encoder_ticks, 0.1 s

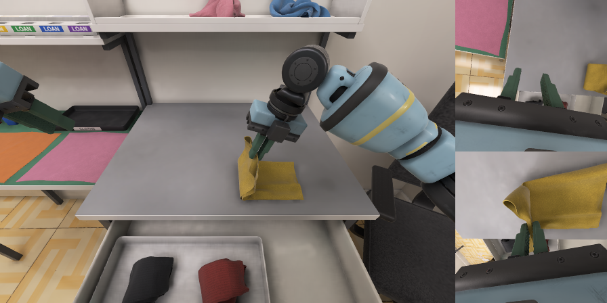R joints 114 24 -62 88 86 -97 61, 573 -69 223, 0 31 -95, 0 -95 -31, 9. L joints 148 70 -89 111 97 -79 43, 542 330 326, 44 -22 -87, -5 -97 22, 36. Torso joints 263. Base. Head 0 42. Camera 240 0 529, 74 0 -67, 0 -100 0
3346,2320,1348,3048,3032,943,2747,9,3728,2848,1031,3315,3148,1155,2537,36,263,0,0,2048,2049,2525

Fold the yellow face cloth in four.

3307,2372,1383,3077,3054,976,2715,4,3728,2847,1031,3315,3148,1154,2538,36,263,0,0,2048,2049,2525
